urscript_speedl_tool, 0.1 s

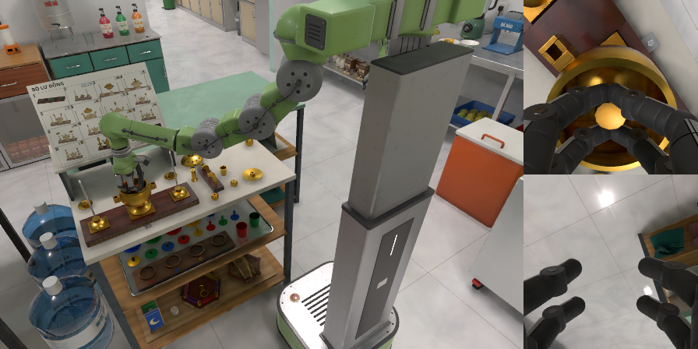R 487 667 1460, -3 97 24, -99 0 -13, 45, tips 18 -31 147, 18 31 147, -18 30 147, -18 -31 147. L -470 774 942, 0 100 0, -15 0 -99, 0, tips 19 3 145, 18 -6 146, -18 -4 146, -18 5 146. Base. Camera 901, -2 61 79, 100 3 0

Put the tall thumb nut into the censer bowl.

speedl(in_tool([0.000, 0.000, 0.000, 0.00, 0.00, 0.00]), a=5) # right
rq_move(162) # right
set_thumb([0.000, 0.000, 0.000]) # right
set_index([0.000, 0.000, 0.000]) # right
set_middle([0.000, 0.000, 0.000]) # right
set_ring([0.000, 0.000, 0.000]) # right
speedl(in_tool([0.005, 0.002, 0.000, -0.04, 0.00, 2.16]), a=5) # left
rq_move(255) # left
set_thumb([0.000, 0.000, 0.000]) # left
set_index([0.000, 0.000, 0.000]) # left
set_middle([0.000, 0.000, 0.000]) # left
set_ring([0.000, 0.000, 0.000]) # left
set_base([0.000, 0.000, 0.00])
